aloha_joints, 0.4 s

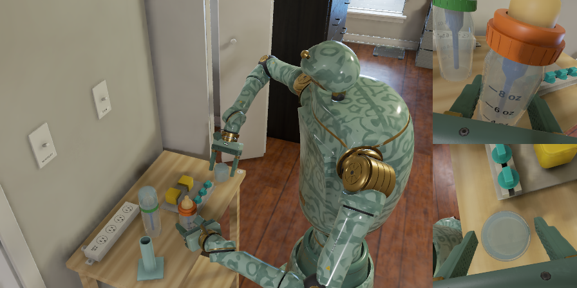R joints 68 77 -89 128 -125 43 -15, 401 -236 35, 30 47 -83, 85 -53 1, 79. L joints 38 33 -50 94 -92 28 -62, 548 37 56, 46 -85 -26, -88 -47 0, 56. Torso joints 286. Base. Camera 534 994 1066, -8 -80 -59, -99 11 -3
[0.665, 0.579, -0.867, 1.639, -1.608, 0.485, -1.084, 0.51, 1.180, 1.345, -1.555, 2.237, -2.178, 0.757, -0.259, 0.71, 0.286, 0.000, 0.000, 0.000]

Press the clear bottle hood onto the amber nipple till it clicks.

[0.665, 0.579, -0.866, 1.640, -1.608, 0.484, -1.085, 0.48, 1.227, 1.328, -1.633, 2.218, -2.200, 0.720, -0.225, 0.71, 0.285, 0.000, 0.000, 0.000]
